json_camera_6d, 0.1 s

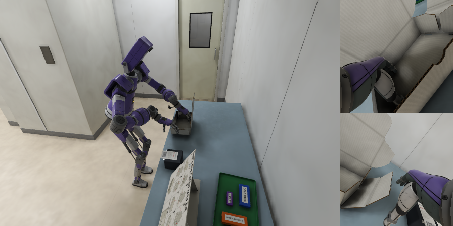R 10 137 1396, 29 85 44, 90 -8 -43, 96, tips 15 -12 123, 21 104 125, 4 106 126, -12 106 122. L 135 57 1714, 10 77 63, -90 -20 39, 80, tips 15 0 125, 22 -94 125, 4 -94 125, -13 -94 121. Base. Camera 995, -4 -84 -54
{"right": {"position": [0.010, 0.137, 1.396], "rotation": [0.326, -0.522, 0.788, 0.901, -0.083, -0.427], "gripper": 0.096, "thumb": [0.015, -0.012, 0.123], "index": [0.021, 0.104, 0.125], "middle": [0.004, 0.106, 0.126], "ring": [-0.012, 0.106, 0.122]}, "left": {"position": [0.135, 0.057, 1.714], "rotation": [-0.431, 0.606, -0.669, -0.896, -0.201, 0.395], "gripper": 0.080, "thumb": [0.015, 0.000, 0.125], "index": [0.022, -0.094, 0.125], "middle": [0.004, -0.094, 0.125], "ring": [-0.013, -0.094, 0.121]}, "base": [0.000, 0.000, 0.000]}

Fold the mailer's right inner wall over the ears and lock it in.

{"right": {"position": [0.006, 0.156, 1.412], "rotation": [0.379, -0.512, 0.771, 0.876, -0.070, -0.477], "gripper": 0.096, "thumb": [0.015, -0.012, 0.124], "index": [0.021, 0.106, 0.125], "middle": [0.004, 0.107, 0.126], "ring": [-0.012, 0.107, 0.122]}, "left": {"position": [0.135, 0.069, 1.723], "rotation": [-0.430, 0.610, -0.666, -0.896, -0.199, 0.396], "gripper": 0.065, "thumb": [0.020, -0.014, 0.126], "index": [0.024, -0.097, 0.125], "middle": [0.004, -0.094, 0.125], "ring": [-0.013, -0.094, 0.121]}, "base": [0.000, 0.000, 0.000]}
